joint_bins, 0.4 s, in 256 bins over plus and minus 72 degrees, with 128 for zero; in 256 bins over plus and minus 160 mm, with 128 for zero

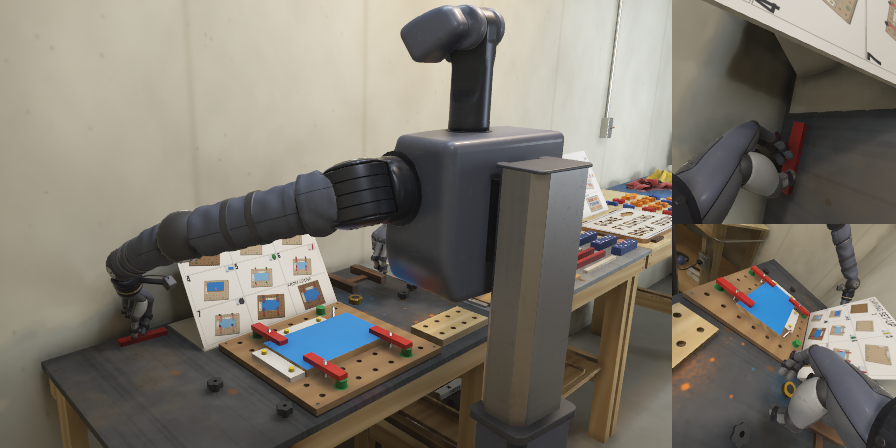R joints 62 53 -75 90 108 -66 -69, 497 -211 97, 0 0 -100, -9 100 0, 42, tips 15 18 124, 24 76 125, 7 76 125, -10 41 66, -21 40 59. L joints 69 42 -94 38 118 -38 -61, 671 439 8, 4 21 -98, -78 62 10, 13, tips 15 -33 124, 24 -61 126, 6 -61 125, -10 -40 66, -22 -39 59. Torso joints 790. Base. Camera -647 763 628, 79 -55 -26, -57 -82 0

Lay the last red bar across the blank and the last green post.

128 128 128 128 128 128 128 113 128 128 128 128 128 128 128 128 128 128 128 128 128 128 128 129 137 124 145 122 133 138 37 128 128 128 128 128 128 128 128 128 128 128 128 128 128 128 128 128 128 128
